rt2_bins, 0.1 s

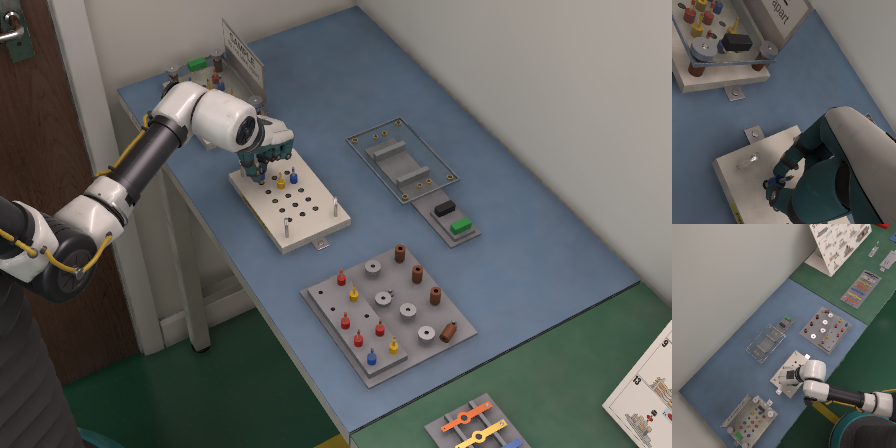R 544 -231 46, 0 0 -100, 99 12 0, 1, tips 15 35 124, 16 57 126, 7 45 63, -10 42 56, -22 42 51. Base. Camera -352 -929 1145, 58 36 -74, 52 -85 -1

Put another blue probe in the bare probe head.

0 128 128 126 128 128 128 255 128 128 128 128 128 128 128 128 128 128 128 128 128 128 128 128 128 128
